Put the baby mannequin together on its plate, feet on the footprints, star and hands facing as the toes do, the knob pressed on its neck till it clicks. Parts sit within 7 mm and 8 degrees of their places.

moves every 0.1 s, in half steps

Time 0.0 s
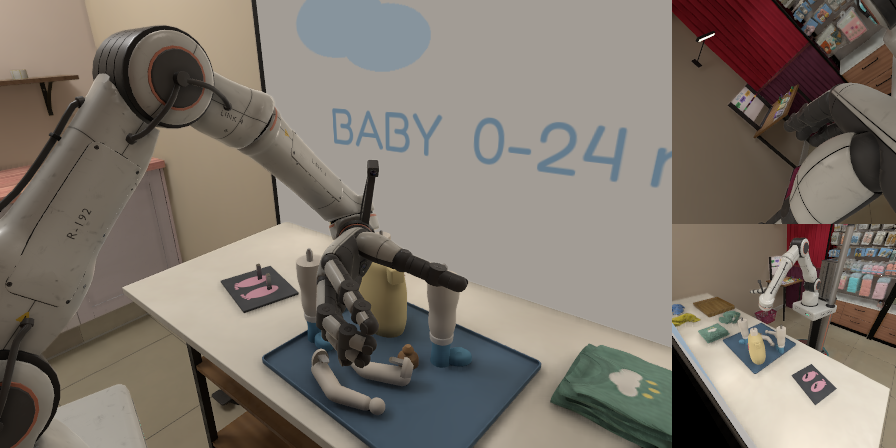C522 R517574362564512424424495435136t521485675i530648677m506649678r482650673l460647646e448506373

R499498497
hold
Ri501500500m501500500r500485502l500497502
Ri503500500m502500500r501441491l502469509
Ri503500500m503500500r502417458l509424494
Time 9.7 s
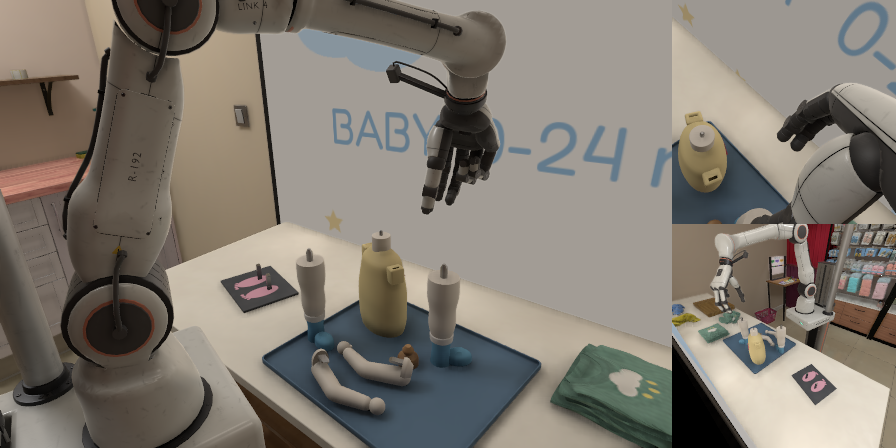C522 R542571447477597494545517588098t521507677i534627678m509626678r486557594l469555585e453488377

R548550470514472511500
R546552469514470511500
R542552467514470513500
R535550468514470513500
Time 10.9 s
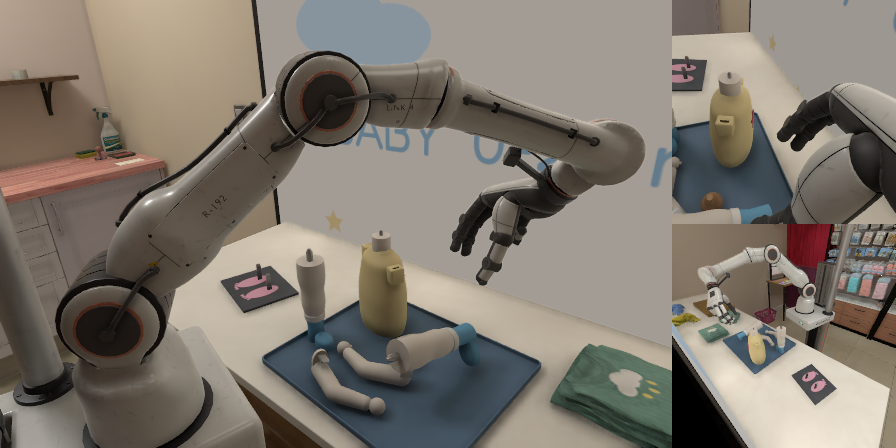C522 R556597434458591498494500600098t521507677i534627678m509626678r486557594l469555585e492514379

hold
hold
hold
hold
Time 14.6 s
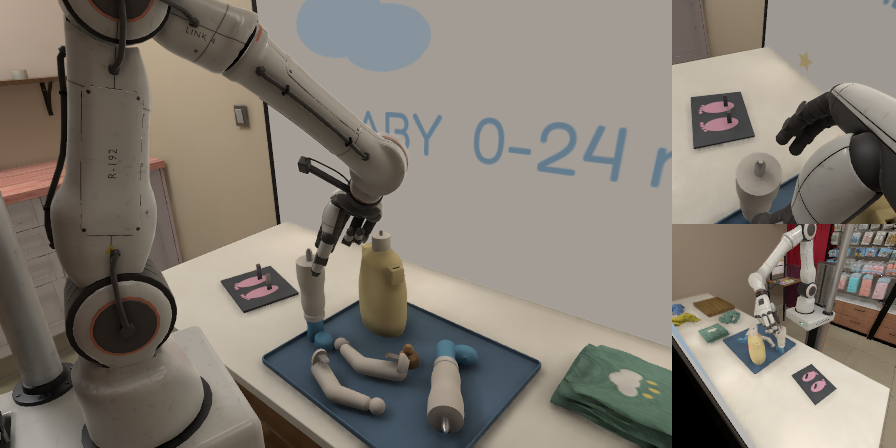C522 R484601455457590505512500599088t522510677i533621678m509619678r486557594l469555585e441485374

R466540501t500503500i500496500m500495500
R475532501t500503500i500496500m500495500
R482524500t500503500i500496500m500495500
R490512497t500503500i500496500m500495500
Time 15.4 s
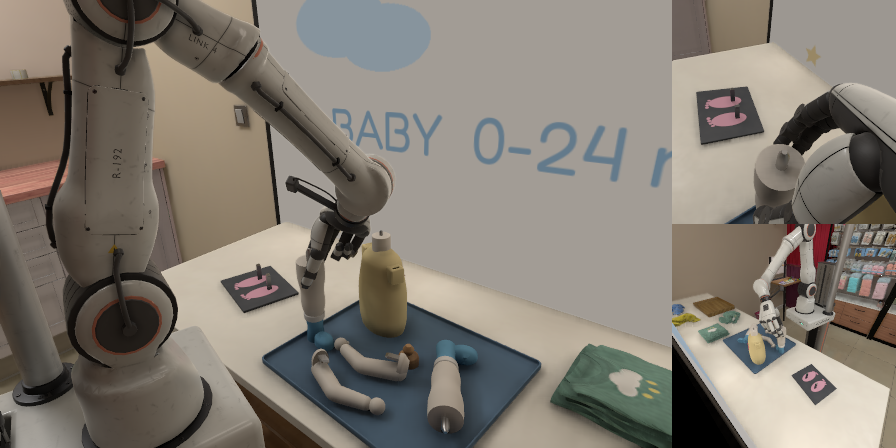C522 R478609456457590505512500599067t522519677i533609678m508605678r486557594l469555585e442485376

Rt500505500i500494500m500495500
Rt500505500i500494500m500494500
Rt500505500i500494500m500494500
Rt500505500i500494500m500494500
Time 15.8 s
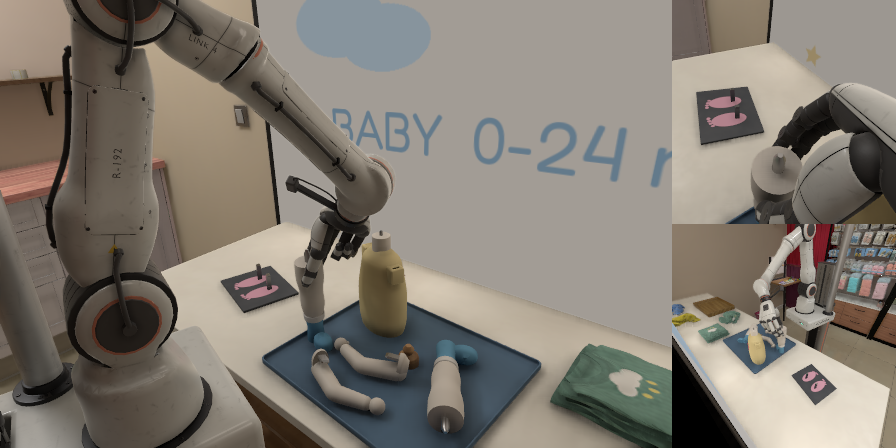C522 R478609456457590505512500599054t522524677i533601678m508598678r486557594l469555585e442485376

Rt500506500i500494500m500499500
Rt499501500i500494500
Rt500507499i500496499m500496499
Rt501519497i499492498m500489497r500501497l501501497
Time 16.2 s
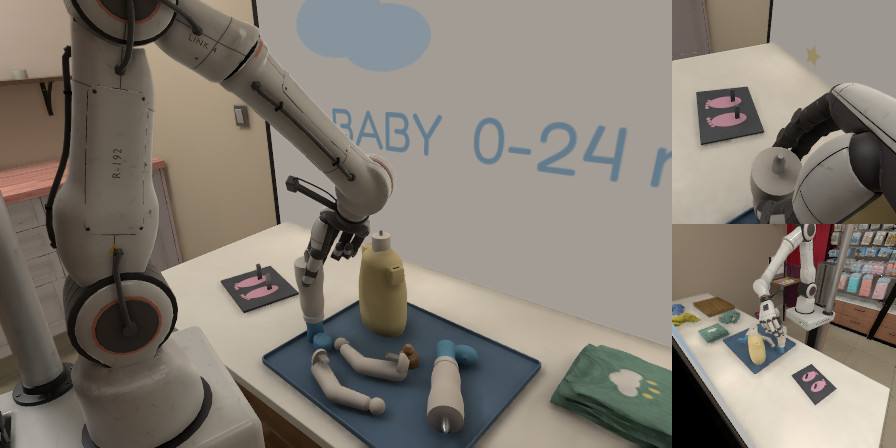C522 R478609456457590505512500599052t521525677i534598679m508598678r486557594l469555585e442485376

Rt502531493i498487496m500485495r500500496l501501496
Rt503534492i498485496m500484494r500500496
Rt503534492i498483496m499482494r500500496l501501496
R498496499r500500496
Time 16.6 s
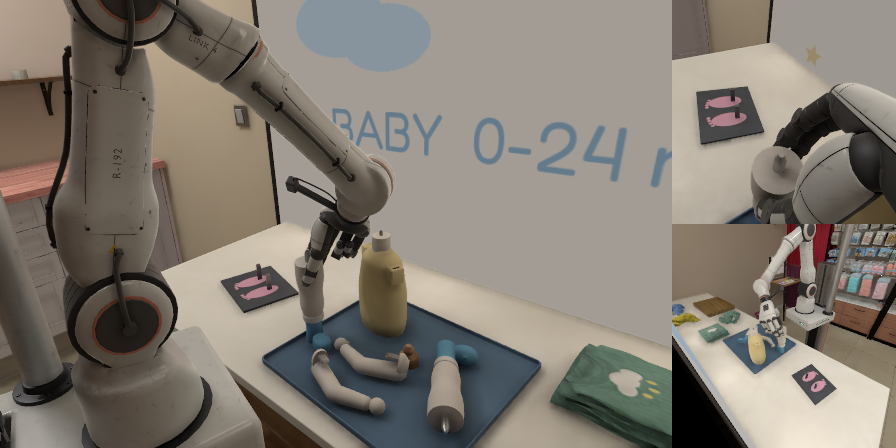C522 R478609456457590505512500599048t522527677i534597678m508596678r486557588l470557579e442485376

R498482499r500501496l501501497
R500468500m500483494r499501496l500501497
R496454509500506500500
R490448520500512500500r499501496l500501497
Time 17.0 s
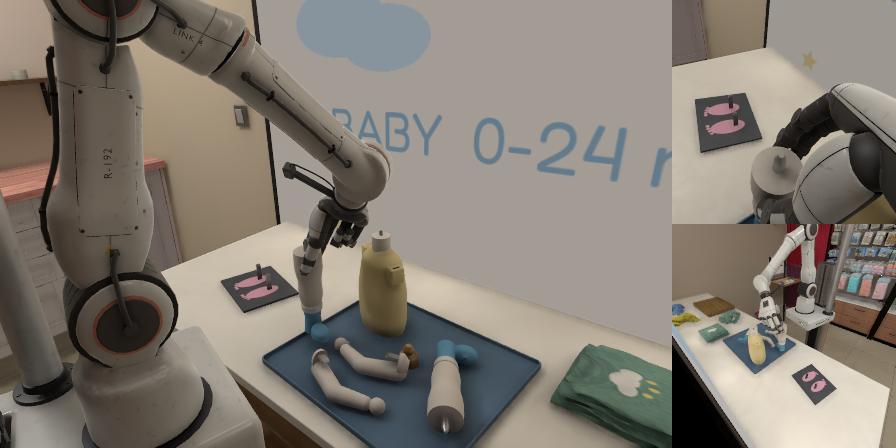C522 R478602457457590507515500599048t522527677i534597678m509596678r486558584l470558576e438484373

R484444532498520499500
R481444544498528499500r500501497l500501497
R477448547498530499500
R479456543501528498500r500502498
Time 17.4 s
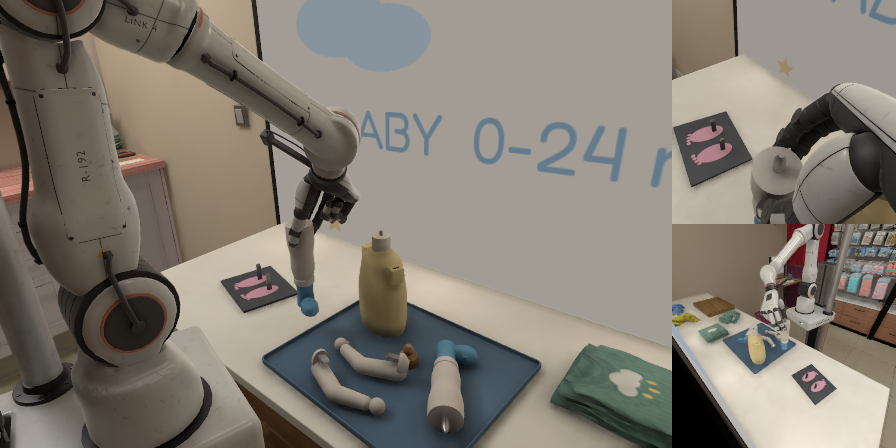C522 R473591467460591513534502594048t522527677i534597678m509596678r486559580l469560572e427483366

R481462540501524498500
R482466538500524500500
R483470536500522500500
R484474534501520498500
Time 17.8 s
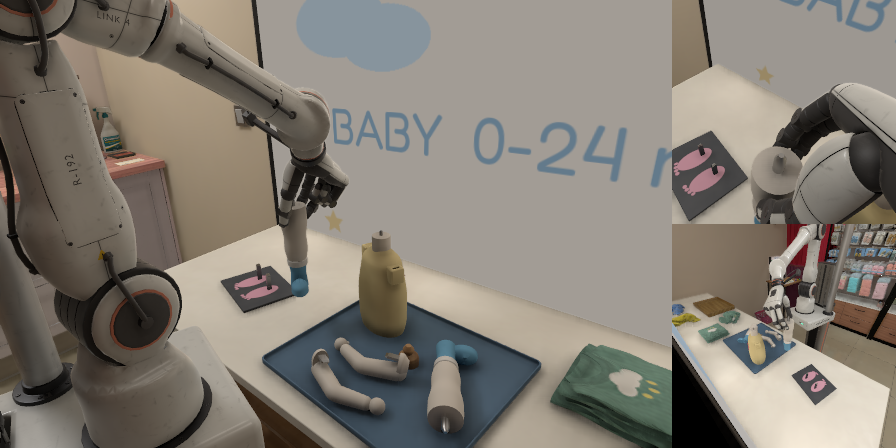C522 R470584476463591519550502587048t522527677i534597678m509596678r486560579l469560572e422483361

R485476531501518498500
R486478529500518500500
R487480527500518500500
R488482525500516500500
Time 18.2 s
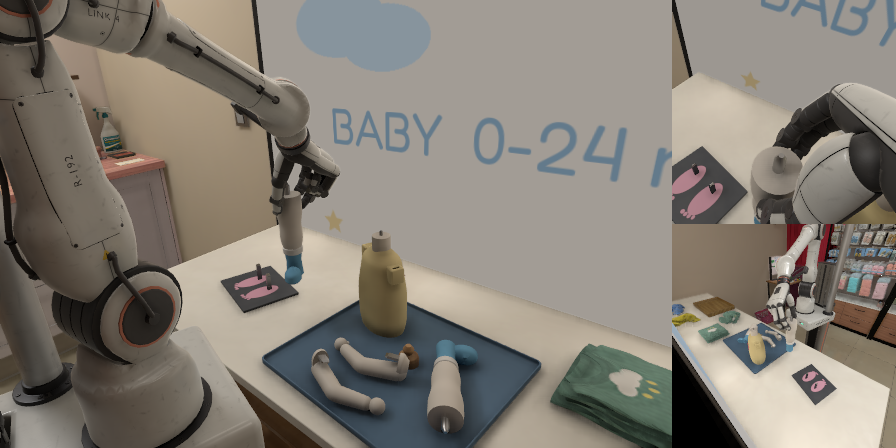C522 R467580483466591523561502579048t522527677i534597678m509596678r486560579l469560572e421484358

R487482523500514500500
R487484523500512500500
R488486521500512500500
R490488522500512500500
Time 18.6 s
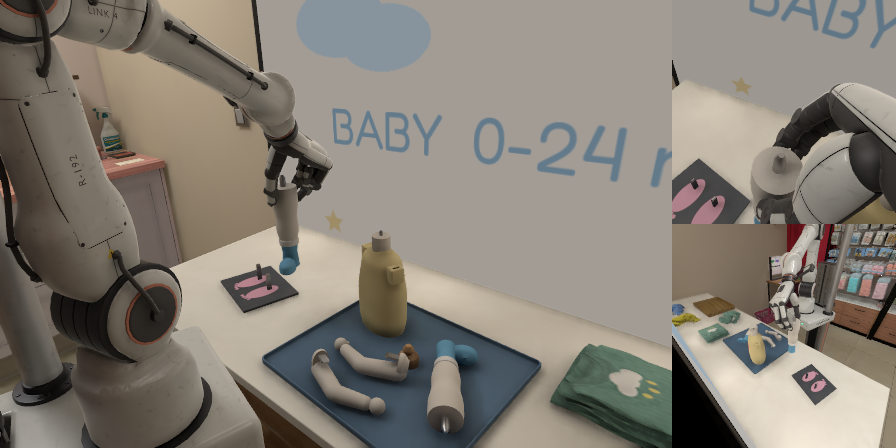C522 R464578488468591526568503573048t522527677i534597678m509596678r486560579l469560572e422484357

R488488521500512500500
R488490521500512500500
R489490519500512500500
R488490521500512500500
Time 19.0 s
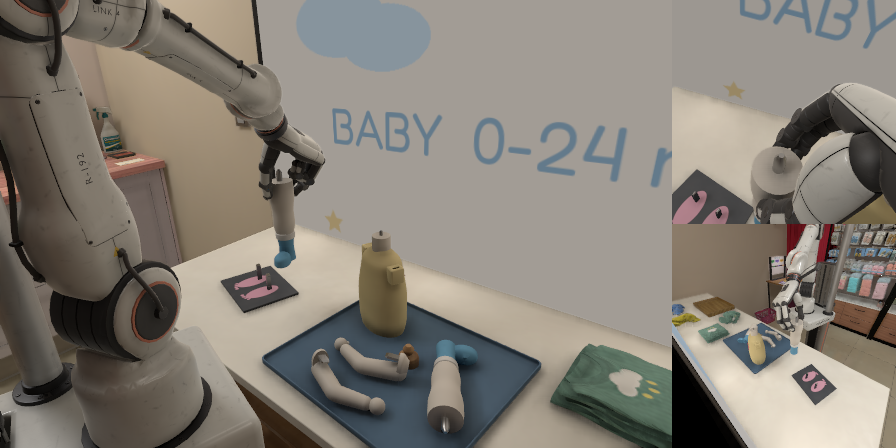C522 R461576493471591528574503567048t522527677i534597678m509596678r486560579l469560572e423484358

R487490523502514501500
R487490523502514501500
R485490522500514500500
R483492525500514500500
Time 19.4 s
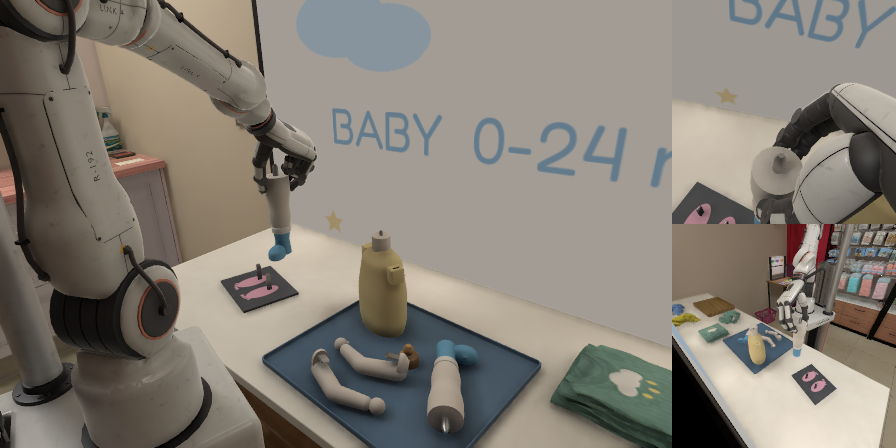C522 R458574499474591531581503558048t522527677i534597678m509596678r486560579l469560572e424483360

R480494528500516500500
R479494530500518500500
R477498533500520500500
R473500538500522500500
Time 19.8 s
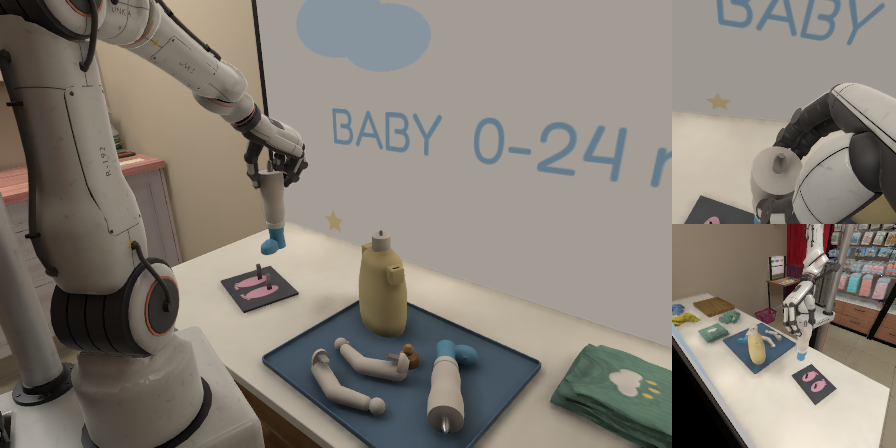C522 R454574507479592534589503546048t522527677i534597678m509596678r486560579l469560572e426483366

R467502542500526500500
R462506546502530501500
R458516546503532499500
R456524545503534499500
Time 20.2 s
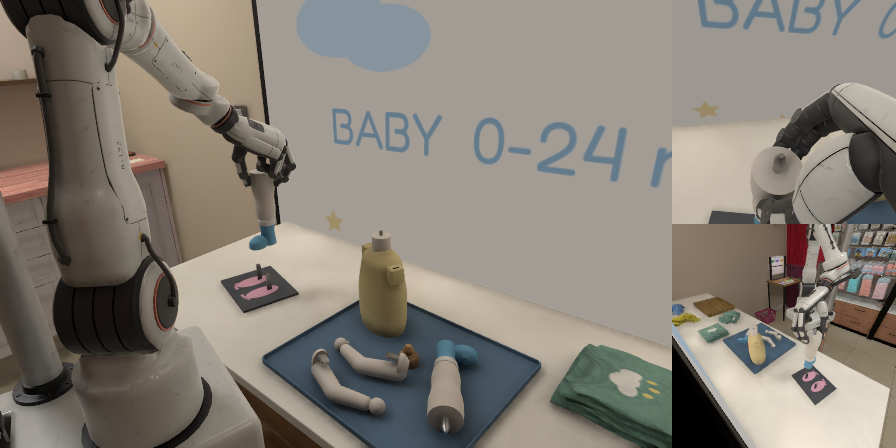C522 R447576516487592538596503528048t522527677i534597678m509596678r486560579l469560572e426484379

R454530540503536499500
R455536534503536499500
R459538525503532499500
R466538519503526499500
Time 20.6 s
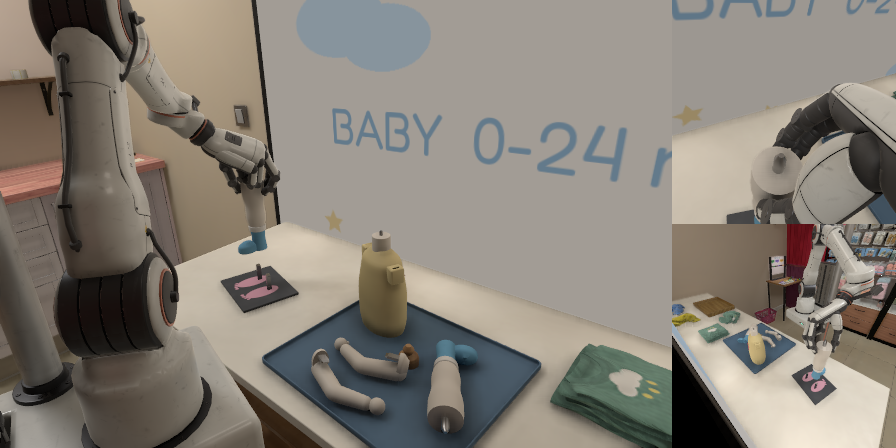C522 R437584524499591541600501501048t522527677i534597678m509596678r486560579l469560572e421489397

R477536511503518499500
R487530505502512501500
R495516502
R498504499
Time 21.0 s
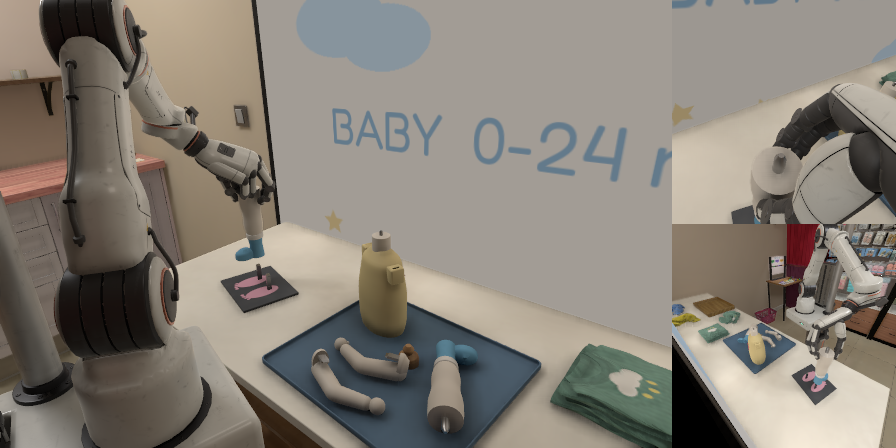C522 R434591526504591542600501490048t522527677i534597678m509596678r486560579l469560572e418492404

hold
hold
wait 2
R502498496t504534492r500501500
R503498495
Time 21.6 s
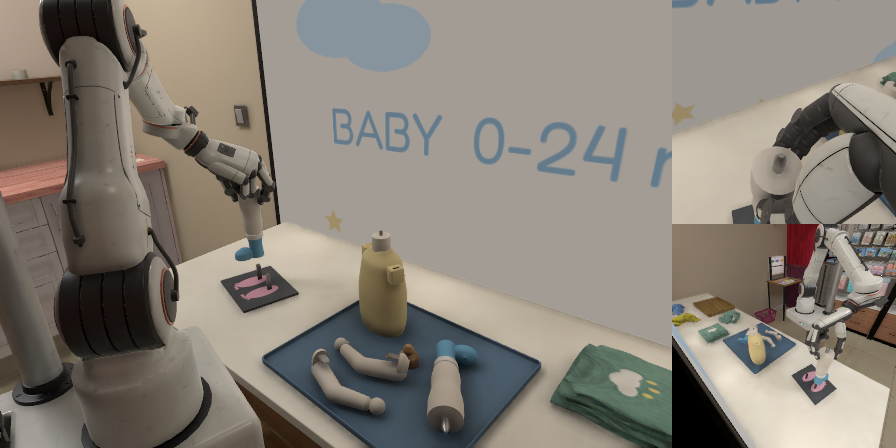C522 R434590526503591542600501491048t522527677i534597678m509596678r486560579l469560572e418492404

hold
hold
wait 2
R500504496
R501508494500498500500
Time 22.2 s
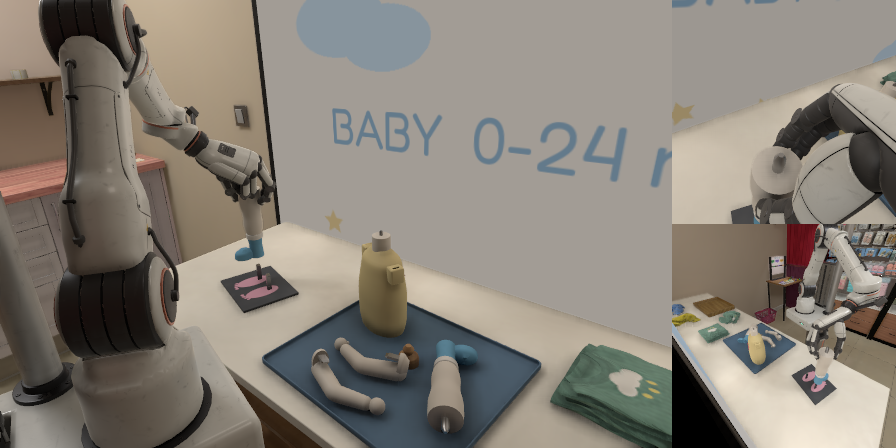C522 R434591525503591542600501491048t523527677i534597678m509596678r486561580l469560572e418492404

R501510494
R500506496501498498500
R500508496
R500510496
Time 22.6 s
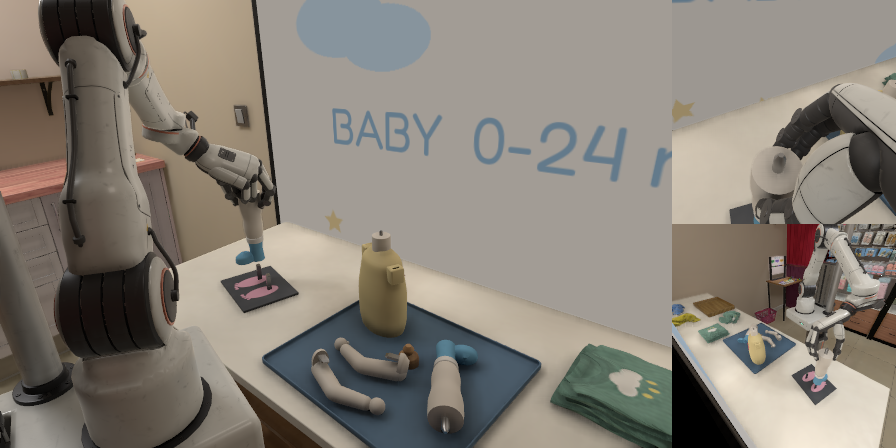C522 R434593525503591542600500492048t523527677i534597678m509596678r486561580l469560572e418492404

R502510496
R501508498
R499508497
R499510497
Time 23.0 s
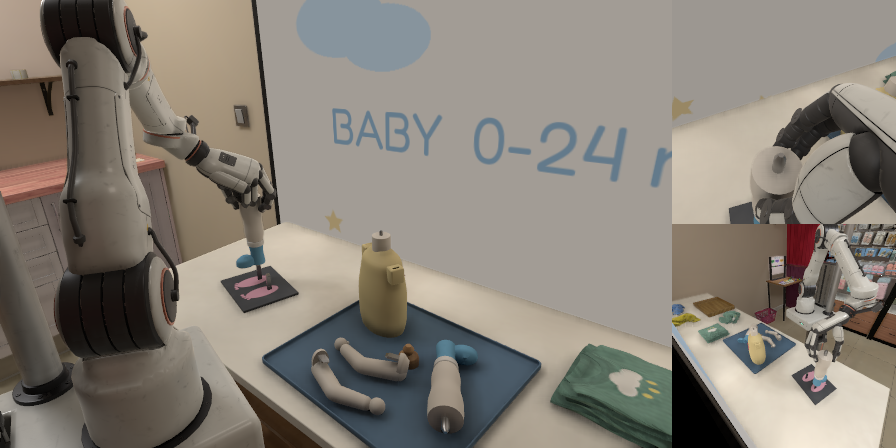C522 R434596525503591542600500492048t523527677i534597678m509596678r486561580l469560572e418493405

R501510498
R501508498
R502508496
R502508496t502534492i498483495
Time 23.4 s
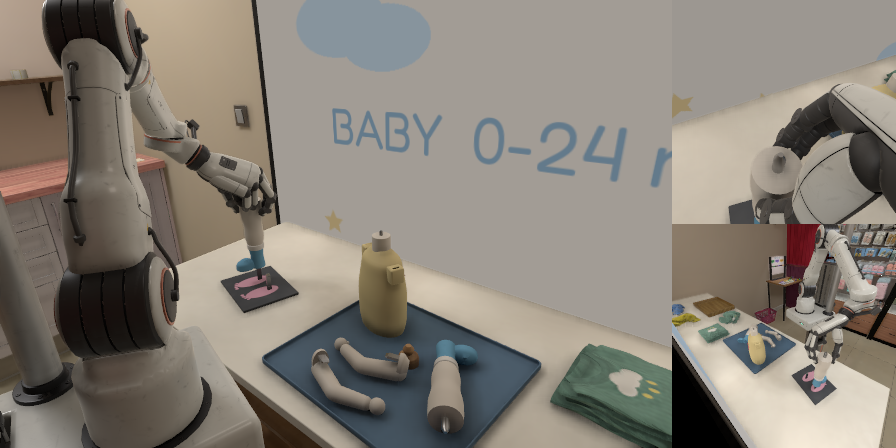C522 R434598525503591542600500492048t523527677i534597678m509596678r486561580l469560572e418493406

R501510498
R501510498
R501508498
R501508498
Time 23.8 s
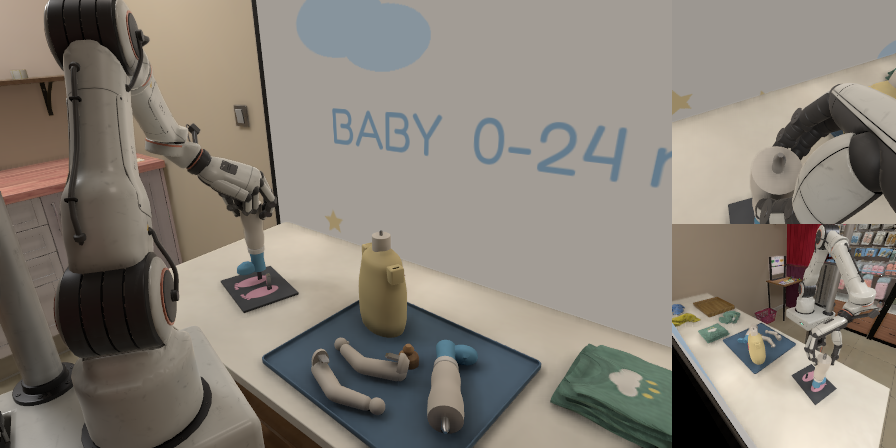C522 R434601525503591542600500492048t523527677i534597678m509596678r486561580l469560572e418494407

R499510497
R500510496
R502510496
R501510498
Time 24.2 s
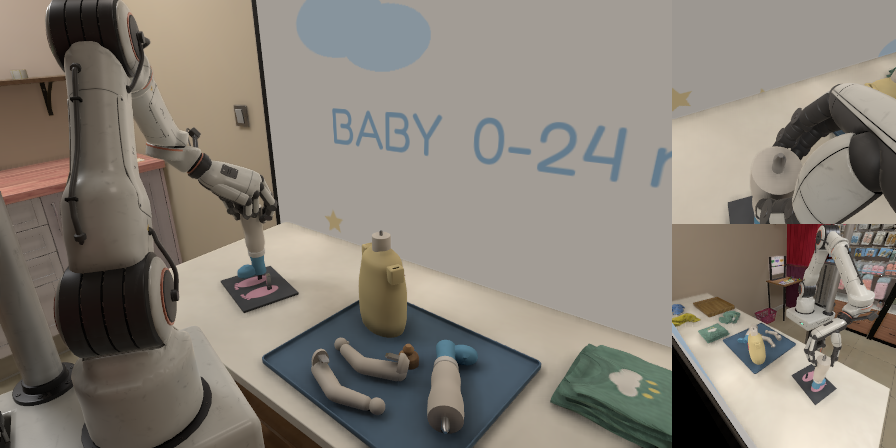C522 R434604524503591542600500492048t523527677i534597678m509596678r486561580l469560572e417494408

R501510498
R501508498
R501508498
R501508498
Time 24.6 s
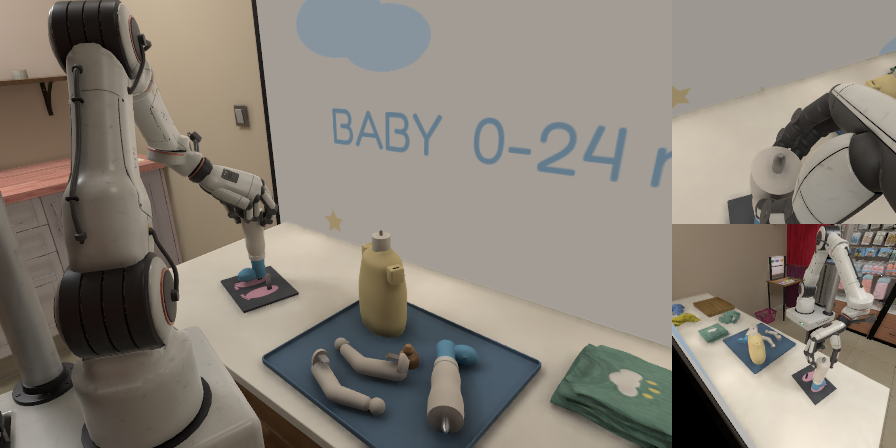C522 R434606525503591542600500492048t523527677i534597678m509596678r486561580l469560572e417495409

R501508498
R501508498
R501510498
R499510497
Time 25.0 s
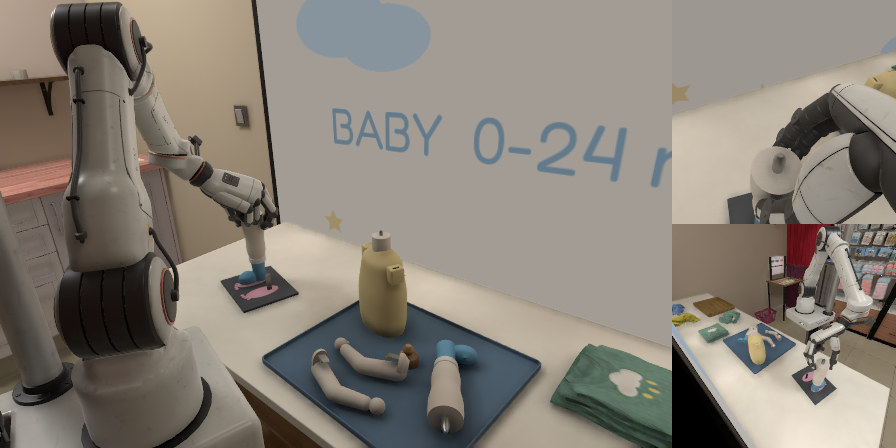C522 R434609525503591542600500492048t523527677i534597678m509596678r486561580l469560572e417496410

R499508497
R501498498
hold
R501498498
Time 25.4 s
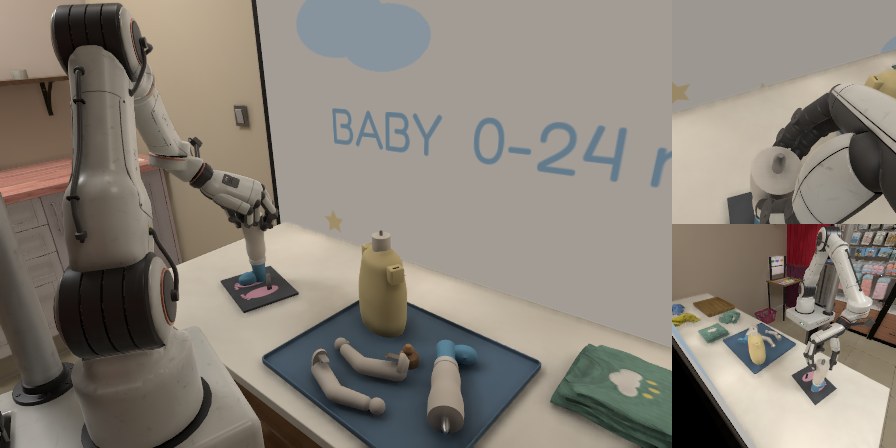C522 R434609525503591542600500492048t523527677i534597678m509596678r486561580l469560572e417496410

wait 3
R501496498t501530493i498486496m500486495
Rt500512498i499494499m500494498
Rt500499500i500501500m499500500
Rm500501500
Rt500499500i500502500m500502500
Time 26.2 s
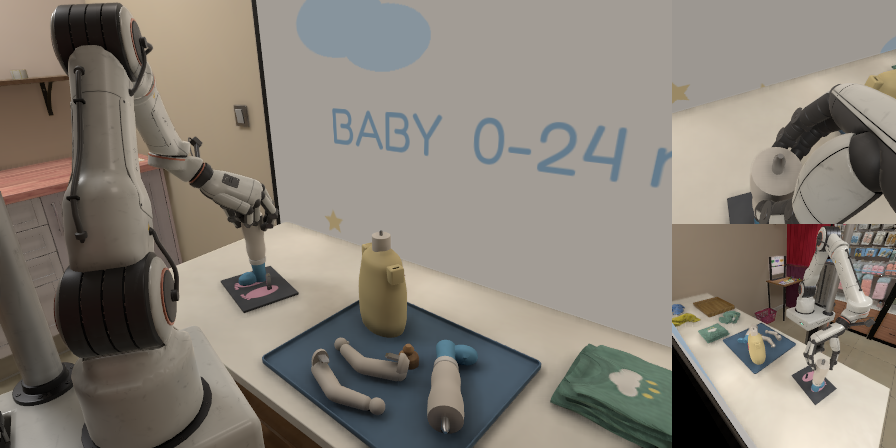C522 R434609525503591542600500492052t522524677i534598678m508597678r486561580l469560572e417496410

R500494496t500499500i500502500m500502500
R499488484t500497500i500505500m500505500r500500501l500500501
R499480470t500493500i500512500m500513500r500500504l500499502
R500476458497502501500t499489500i500516500m500517500r500498505l501497507
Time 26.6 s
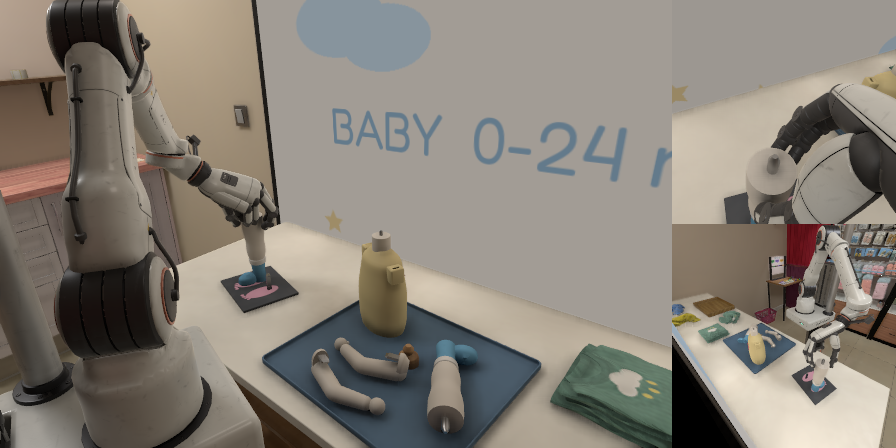C522 R434607522503591542600500492063t522521677i534605678m509604679r486561581l469559573e417494407

R504474455497506501500t499486499i499517499m500518499r500497509l501498504
R513480451495514502500t500486499i499515499m500515499r500499506l501498507
R524488445493524505500t500493500r499501505l501499506
R533494440490532506500t500499500r500500503l501499506
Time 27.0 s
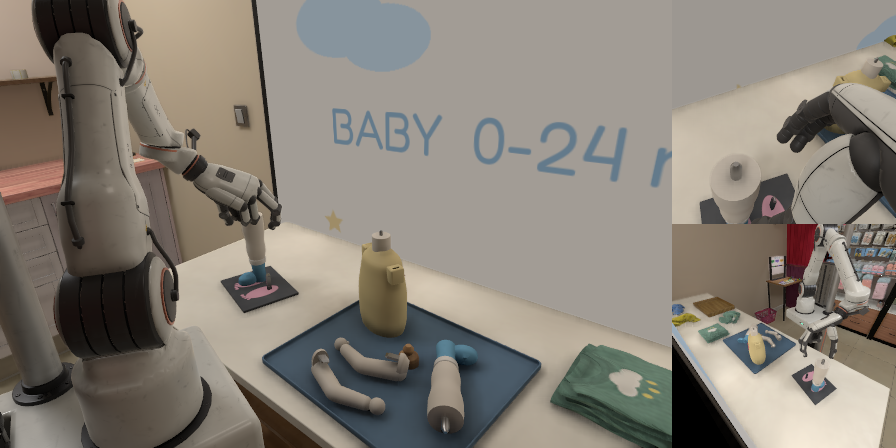C522 R436603513505592540599501485097t521506676i533624678m509624678r486559589l469556580e418491401

R537494438489536508500l500500502
R536494440489536508500r500499502l500500501
R538496440489536508500t500501500r500499502
R538496440489536510500
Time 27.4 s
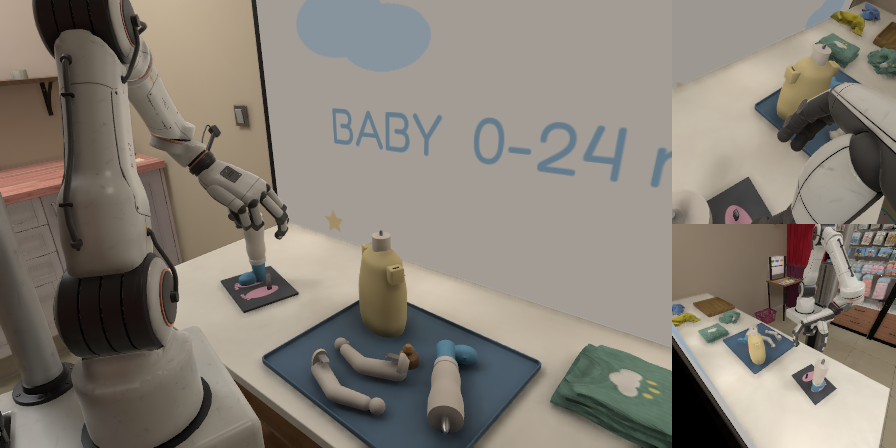C522 R444602498509595531590505457098t521506676i533626678m509626678r486558593l469556584e421490399

R539496441490538511500
R539498441493538510500
R539500441493536510500
R539500441492536512500
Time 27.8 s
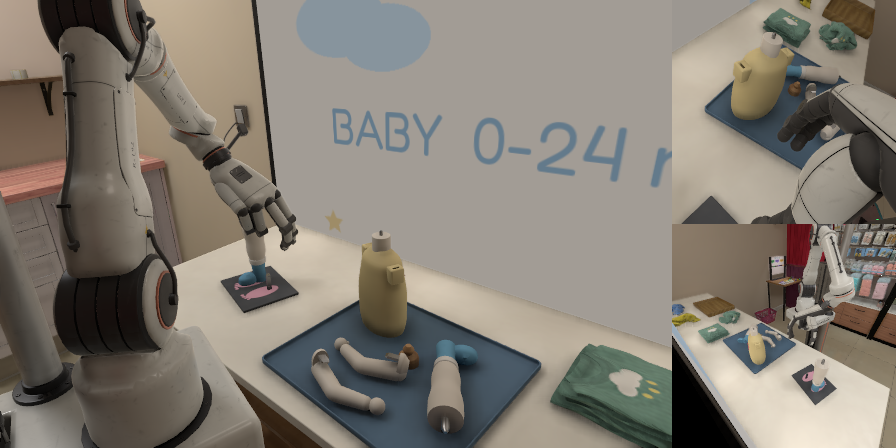C522 R453601485509597523574509434098t521507676i533626678m509626678r486557593l470556584e424489397

R541498442492538512500
R541498442493538510500
R541498442495536511500
R541500442497536512500
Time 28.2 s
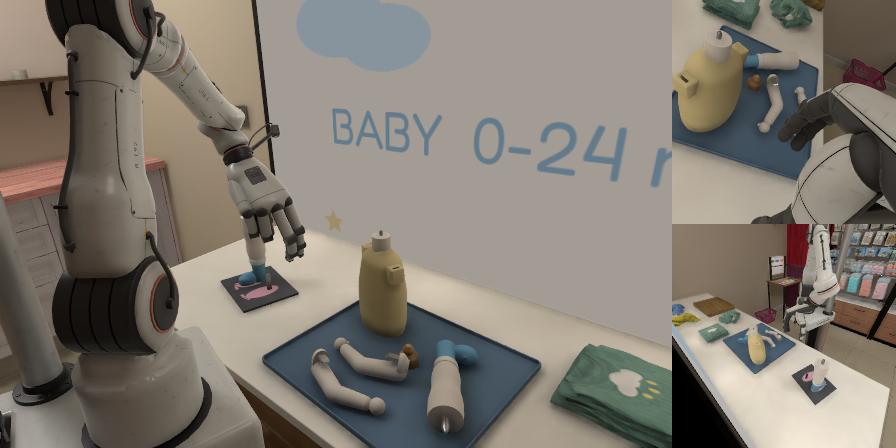C522 R461601472506598517553512416098t521507676i533626678m509626678r486557593l470556584e428488394

R541500442497536512500
R541500442497536512500
R540500444497536510500
R541500442497536510500
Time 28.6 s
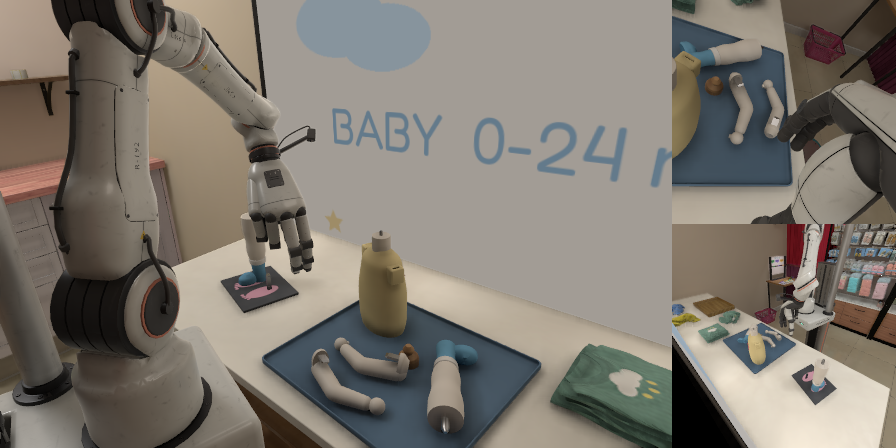C522 R470601460501599515526514405098t521507676i533626678m509626678r486557593l470556584e433487391

R540500444499536511500
R541500442499536511500
R540502444499536511500
R540504444499536511500
